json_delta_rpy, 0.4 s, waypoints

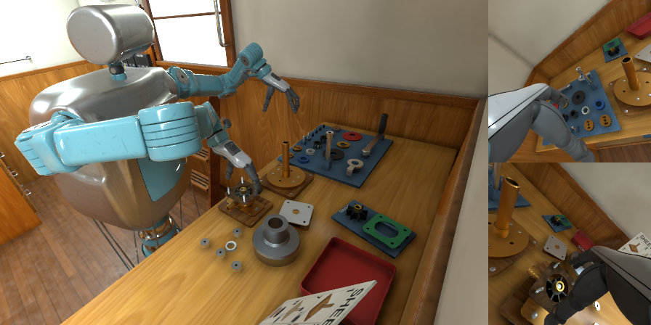R 395 9 942, -1 0 -100, 92 -39 0, 96, tips 15 -12 123, 24 105 125, 7 106 125. L 441 356 1041, 0 0 -100, -100 0 0, 96, tips 15 12 123, 21 -106 124, 4 -106 125. Base. Camera 630 -548 1397, -31 78 -54, 95 31 -9

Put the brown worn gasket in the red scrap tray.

{"right": {"position": {"x": 0.1, "y": 0.4, "z": -27.9}, "rotation": {"roll": -1.7, "pitch": 0.1, "yaw": -0.4}, "thumb": {"thumb_x": 0.1, "thumb_y": 0.0, "thumb_z": 0.1}, "index": {"index_x": 0.0, "index_y": 1.5, "index_z": -0.7}, "middle": {"middle_x": -0.1, "middle_y": -0.3, "middle_z": 0.0}}, "left": {"position": {"x": 0.1, "y": 0.0, "z": -0.1}}, "base": {"forward": 0.1, "left": 0.1, "turn_left": 0.0}}
